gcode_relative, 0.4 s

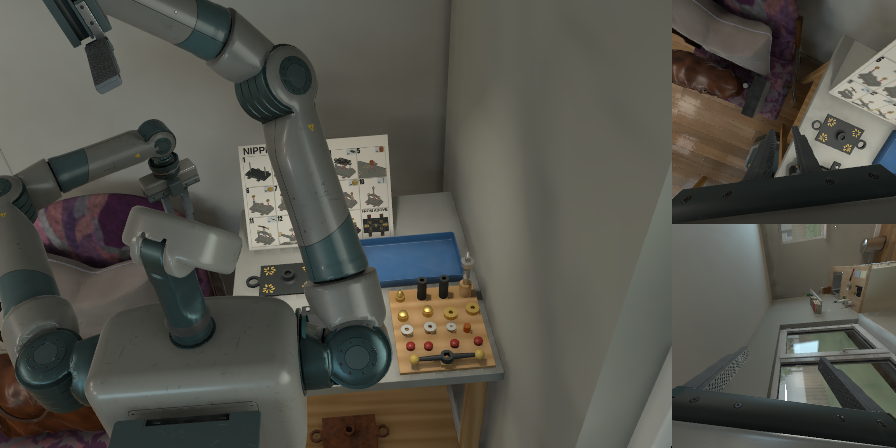R -1 -2 1904, -93 -35 9, 0 -25 -97, 128. L 656 174 1095, 1 0 -100, 54 -84 1, 30. Base. Camera -558 -240 2119, 75 2 -66, -4 -100 -7

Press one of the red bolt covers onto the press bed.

T1 G91 G1 X0.0 Y-2.9 Z0.1
T2 G91 G1 X0.0 Y-1.7 Z0.3
M100 (base) -22.6 -40.6 -7.6
